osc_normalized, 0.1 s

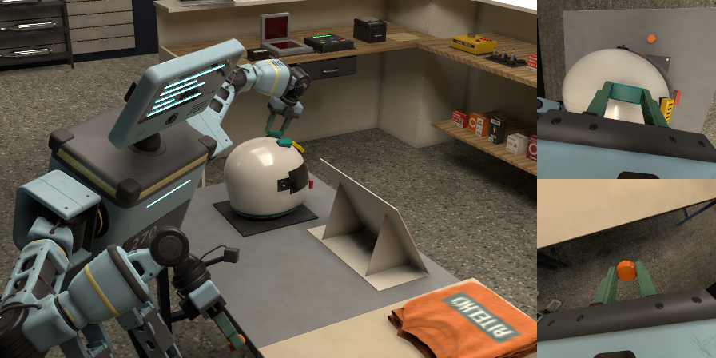R 536 -314 364, 61 6 -79, 63 -65 43, 30. L -10 823 293, -36 -11 -93, 60 73 -32, 47. Base. Camera 1070 -1137 1139, -45 79 -42, 87 49 0

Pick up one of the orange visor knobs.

[0.000, 0.000, 0.000, 0.000, 0.000, 0.000, 0.69, -0.002, -0.005, -0.006, 0.000, 0.000, 0.000, 0.40, 0.000, 0.000, 0.000]
